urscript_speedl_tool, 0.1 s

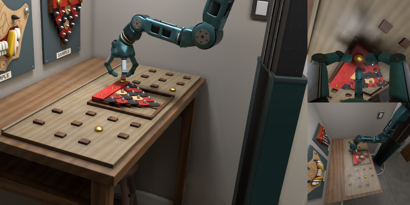R -91 536 1482, 0 100 0, 94 0 -33, 36, tips 0 -26 136, 23 13 136, -23 13 136. Base. Camera 601, 3 39 92, 100 -7 0

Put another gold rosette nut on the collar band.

speedl(in_tool([-0.116, 0.031, -0.045, 0.01, 0.00, -0.44]), a=5)
rq_move(190)
set_thumb([0.000, -0.006, 0.010])
set_index([0.000, 0.000, 0.000])
set_middle([0.000, 0.000, 0.000])
set_base([0.000, 0.000, 0.00])
